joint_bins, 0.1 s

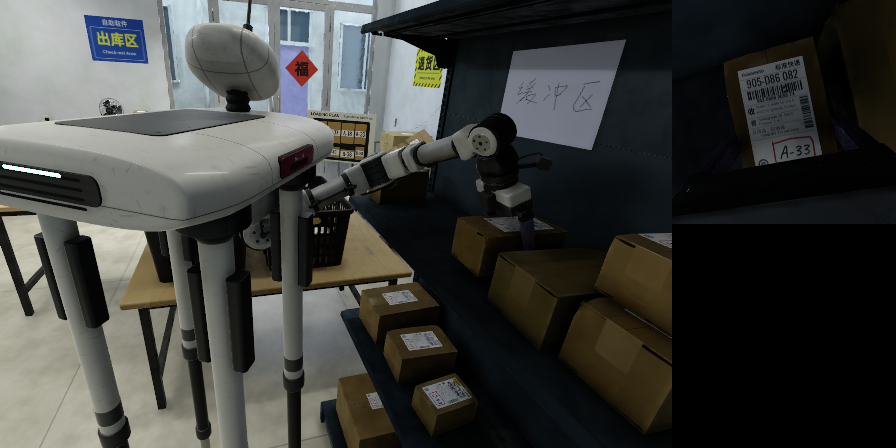R joints 51 112 70 79 95 105 -69, 244 -604 612, 20 -37 -91, -87 -49 1, 108. Torso joints 675. Base. Camera -529 -432 901, 89 25 -39, 29 -95 5

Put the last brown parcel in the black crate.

127 134 124 128 127 128 132 227 128 128 128 128
